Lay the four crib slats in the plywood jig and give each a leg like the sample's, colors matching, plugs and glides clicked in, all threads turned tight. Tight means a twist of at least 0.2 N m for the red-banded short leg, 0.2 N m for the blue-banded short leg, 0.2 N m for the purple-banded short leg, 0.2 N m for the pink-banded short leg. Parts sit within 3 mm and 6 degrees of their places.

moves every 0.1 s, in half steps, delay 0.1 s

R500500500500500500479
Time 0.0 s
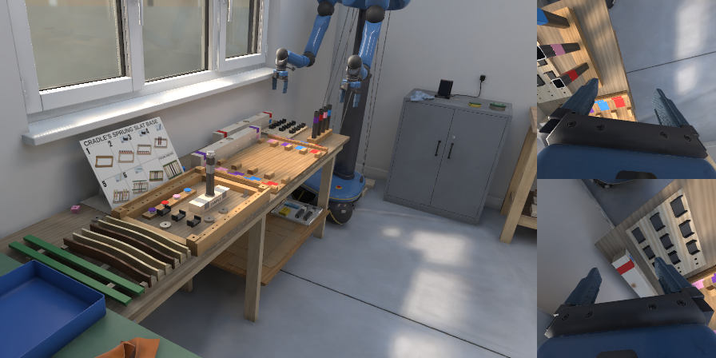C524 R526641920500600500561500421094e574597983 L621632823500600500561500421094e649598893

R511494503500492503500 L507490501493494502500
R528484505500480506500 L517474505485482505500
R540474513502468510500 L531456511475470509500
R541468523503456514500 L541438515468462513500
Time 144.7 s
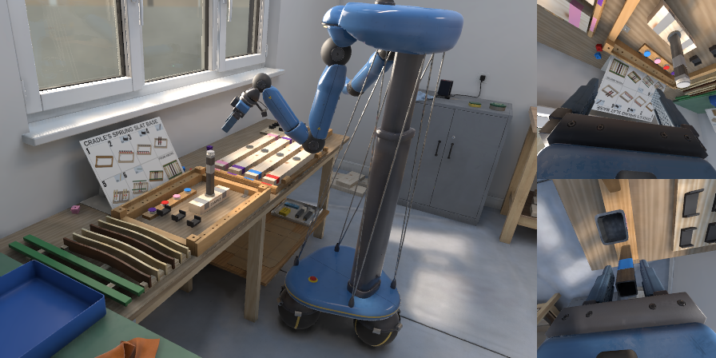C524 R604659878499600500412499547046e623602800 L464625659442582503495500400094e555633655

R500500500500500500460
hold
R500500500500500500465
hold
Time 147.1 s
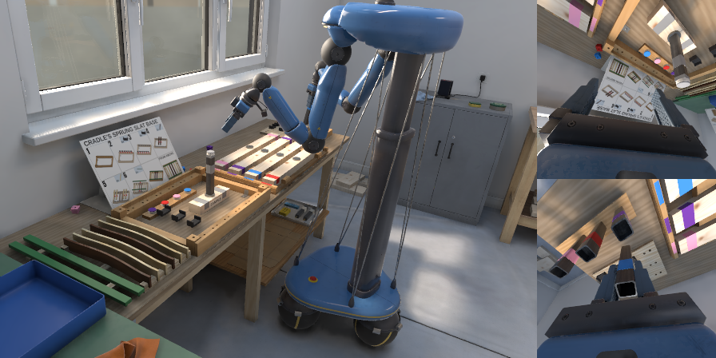C524 R569644841485598512430498428029e615620774 L464625659442582503495500400094e555633655

R454508404514438496500
R467506429510454497500
R480504454505470497500
R492502479502486499500
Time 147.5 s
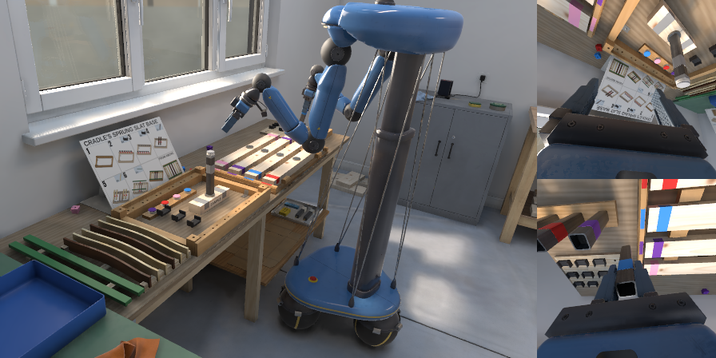C524 R560646822483598514466507406029e616626761 L464625659442582503495500400094e555633655

R500500496
R500498500
hold
hold
R500490500e500492500 L500492500e500492500
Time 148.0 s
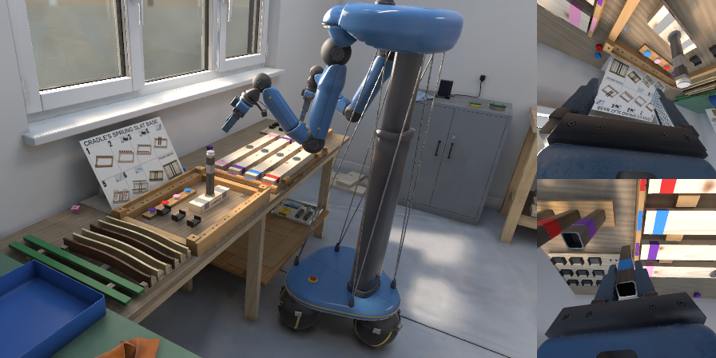C524 R560646820483598513469508405029e616626759 L464625659442582503495500400094e555633655

R500476500e500478500 L500478500e500478500
R500464500e500464500 L502464499e500464500
R500454500e498458501 L502454499e497458499
R502444499e496456505 L502446499e488456500
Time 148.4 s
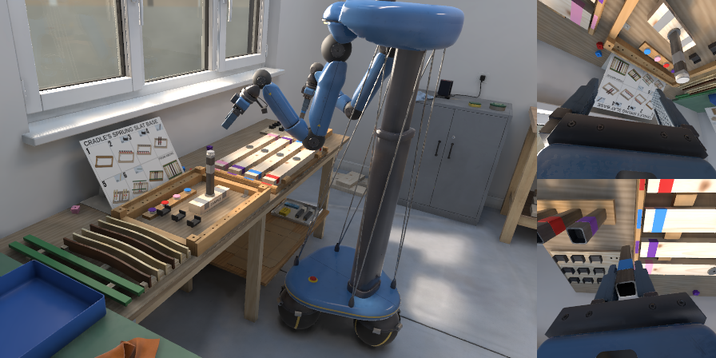C524 R560642820483598513469508405029e616622759 L464621659442582503495500400094e554628655

R502448499e498458504 L500450500e491458501
R500458500e500460500 L500460500e500460500
R500462500e502460499 L500462500e503460501
R500460500e500460500 L502460499e500460500
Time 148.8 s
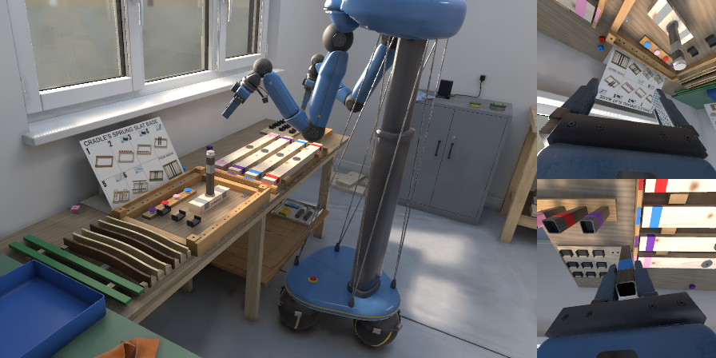C524 R560630820483598513469508405029e616613760 L464609659442582503495500400094e553619655

R500460500e500462500 L502462499e502460499
R502460499e500460500 L499460498e500460500
R502458499e502460499 L499460498e500458500
R500462500e502460499 L500464500e504460500
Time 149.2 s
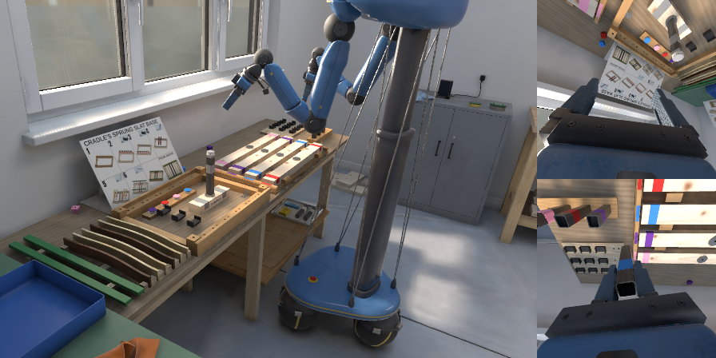C524 R560622820483598513469508405029e616604760 L464600659442582503495500400094e553610655

R500472500e504462495 L502474499e513462499
R500486500e504478495 L502486499e511478498
hold
hold
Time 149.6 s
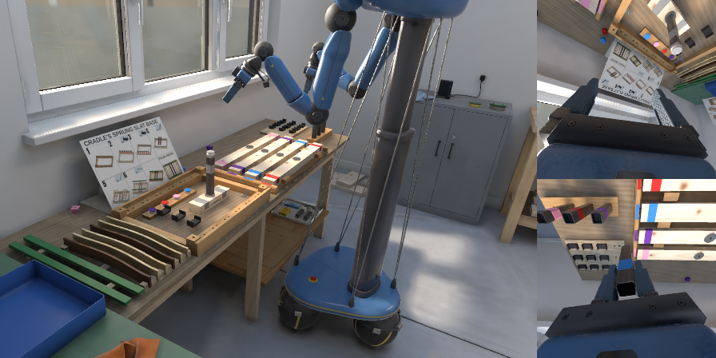C524 R560616820483598513469508405029e616596759 L464595659442582503495500400094e555603655

hold
hold
R492502479501488497500
R483510456502476496500
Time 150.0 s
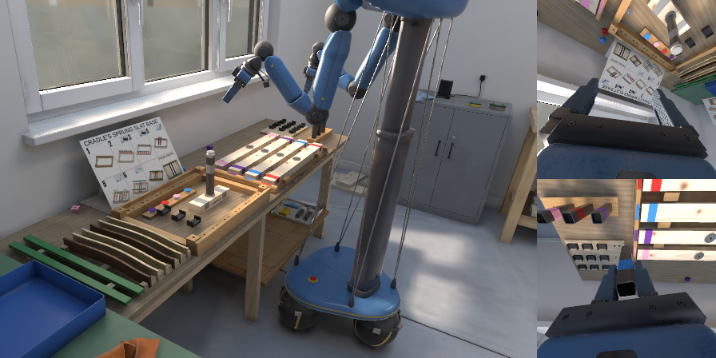C524 R560616820483598513469508405029e616596759 L464595659442582503495500400094e555603655

R472518430505464492500
R463524410503454489500
R459526399503448489500
R456526396503444489500
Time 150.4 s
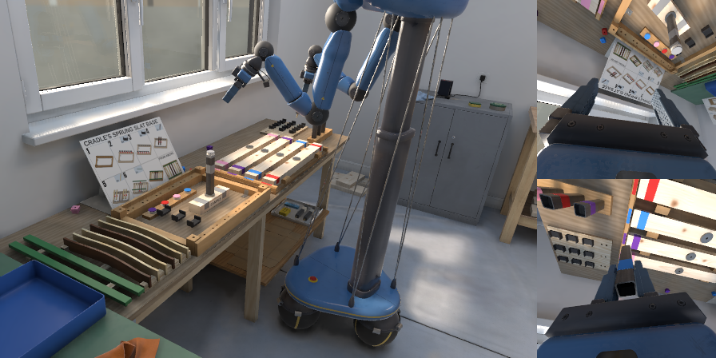C524 R554620806485598512496511401029e616598753 L464595659442582503495500400094e555603655

R456526396502444487500
R458526397500444488500
R459526396499444491500
R458524395499444491500
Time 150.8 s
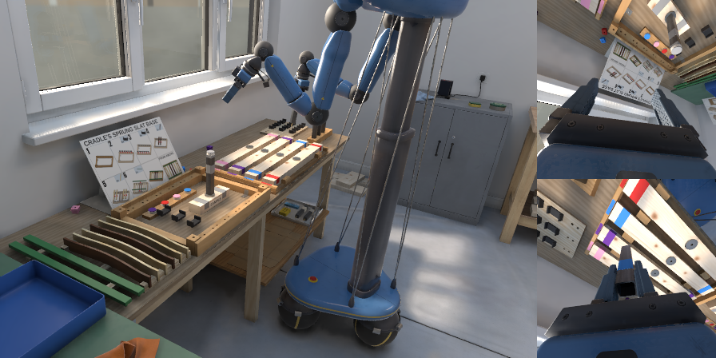C524 R544626783490599508539511408029e615599745 L464595659442582503495500400094e555603655

R458524395497444490500
R456526396497444490500 L500500500
R458528397495446491500
R461532402496448493500
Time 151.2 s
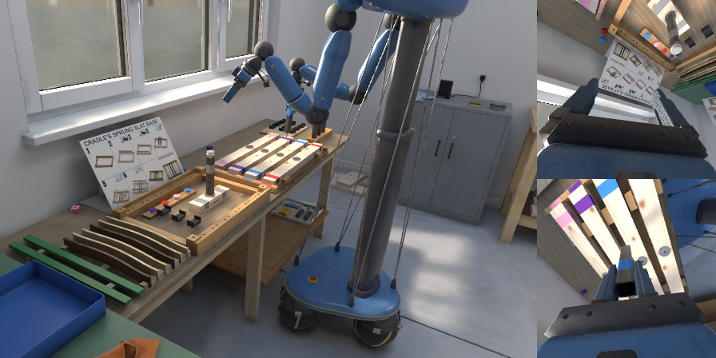C524 R535633760496600504574506433029e611599740 L464595659442582503495500400094e555603655

R467536422497458495500
R475538443495470496500
R486536469496482498500
R497530490
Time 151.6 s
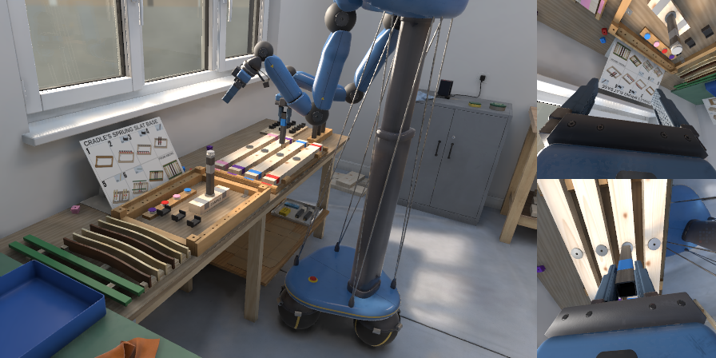C524 R527641742500600500592500461029e606597736 L464595659442582503495500400094e555603655

R502516499
hold
R500498500
hold
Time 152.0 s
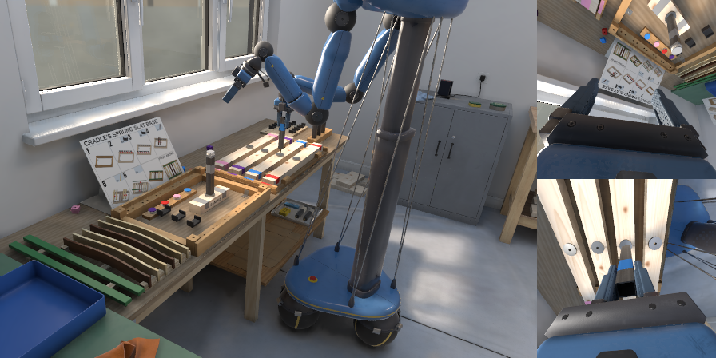C524 R527645740500600500593500464029e606597735 L464595659442582503495500400094e555603655

hold
hold
hold
R499504503
R499508503
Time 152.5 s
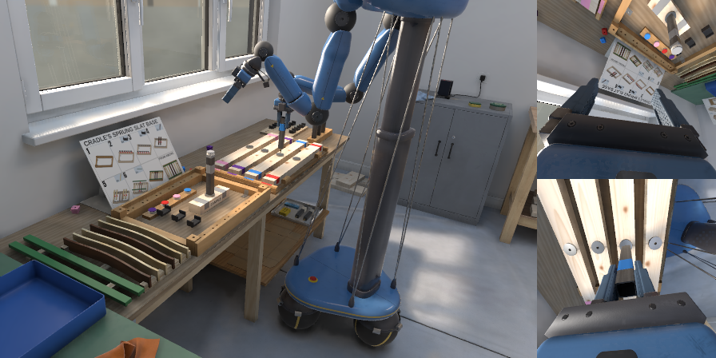C524 R527645740500600500593500463029e606597735 L464595659442582503495500400094e555603655

R499510503
R500512500
R500514500
R500512500
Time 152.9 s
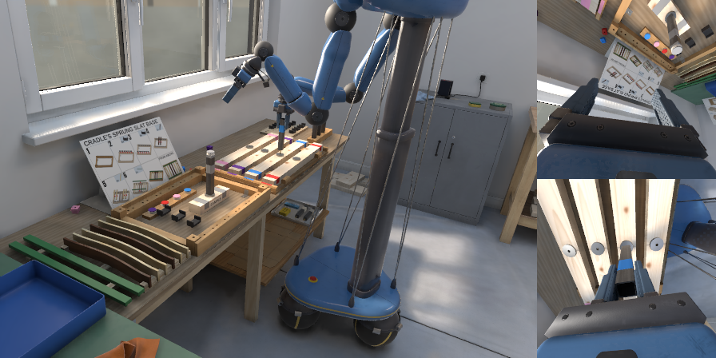C524 R527648741500600500593500463029e606597735 L464595659442582503495500400094e555603655

R502512499
R502510499
R500506500
hold
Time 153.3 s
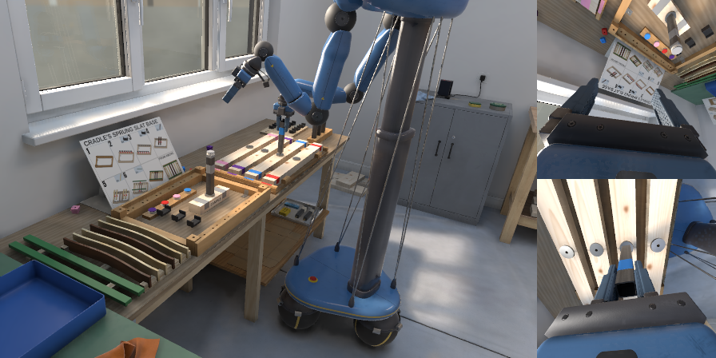C524 R527651741500600500593500463030e606597735 L464595659442582503495500400094e555603655

hold
hold
R500504500500546500500
R500504500500594500500
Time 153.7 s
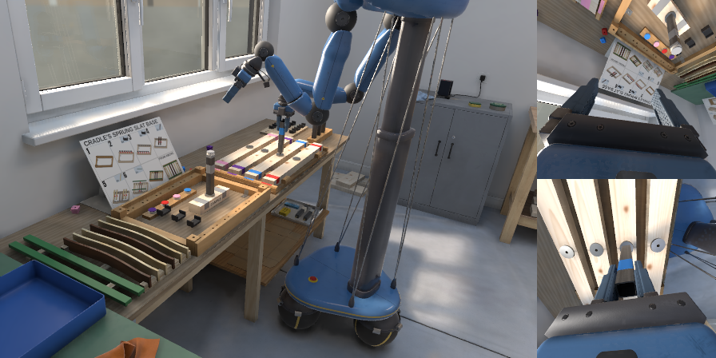C524 R527651741500600500593500463029e606597735 L464595659442582503495500400094e555603655

R500504500500610500500
R498504501500610500500
R498504501500610500500
R498504501500612500500
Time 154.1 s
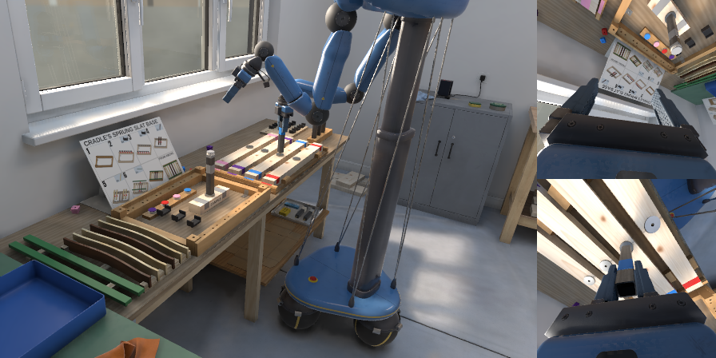C524 R527651741500600500551500414029e606597735 L464595659442582503495500400094e555603655

R498504501500612500500
R498504501500612500500
R500504500501612502500
R500504500501612502500
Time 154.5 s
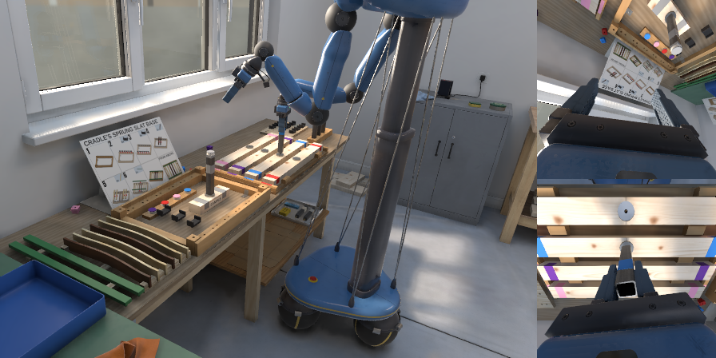C524 R527651741501600500460500408029e606597735 L464595659442582503495500400094e555603655

R499504503501612502500
R499504503500612500500
R499504503500612500500
R499504503501610502500
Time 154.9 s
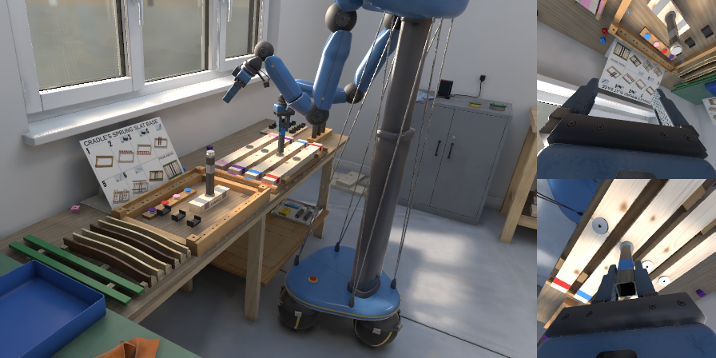C524 R527651740500600500409500459029e606597735 L464595659442582503495500400094e555603655

R499504503501612502500
R499504503501612502500
R499504503500612500500
R499504503500612500500
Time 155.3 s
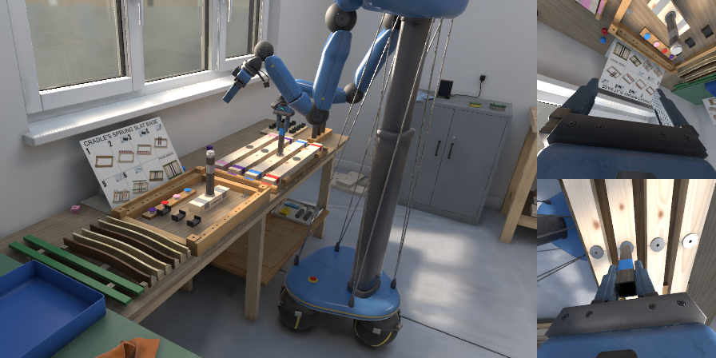C524 R527651740500600500414500550029e606597735 L464595659442582503495500400094e555603655

R501504502500612500500
R501504502500604500500
R501504502500564500500
R501504502500522500500
